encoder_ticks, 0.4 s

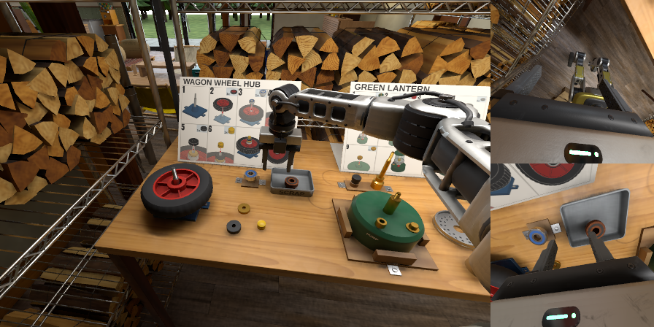R joints 84 45 -90 67 -92 84 -126, 546 -328 79, 0 0 -100, -52 -85 0, 60. L joints 1 132 31 132 -39 81 -130, 257 224 311, 0 0 -100, 0 -100 0, 110. Torso joints 407. Base. Head -24 37. Camera 119 -35 474, 73 -32 -60, -40 -91 0
3003,2561,1022,2815,1000,3005,612,60,2061,3551,2403,3553,1603,2971,568,110,407,0,0,2048,1776,2470

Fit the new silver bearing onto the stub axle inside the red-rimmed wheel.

3008,2393,1027,2634,1000,3013,598,60,2061,3552,2404,3553,1604,2971,568,110,407,0,0,2048,1777,2470
